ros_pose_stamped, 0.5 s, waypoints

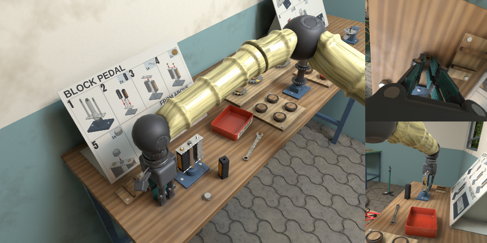R 771 -78 19, 0 0 -100, 91 -42 0, 14. Camera 525 294 667, 31 -68 -66, -93 -37 -6
pose: {position: {x: 0.7714, y: -0.0779, z: 0.0190}, orientation: {x: 0.841, y: 0.541, z: -0.002, w: 0.000}}
gripper: {position: 0.0142}

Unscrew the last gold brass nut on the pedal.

pose: {position: {x: 0.7713, y: -0.0822, z: 0.1076}, orientation: {x: 0.953, y: 0.303, z: -0.004, w: 0.001}}
gripper: {position: 0.0161}
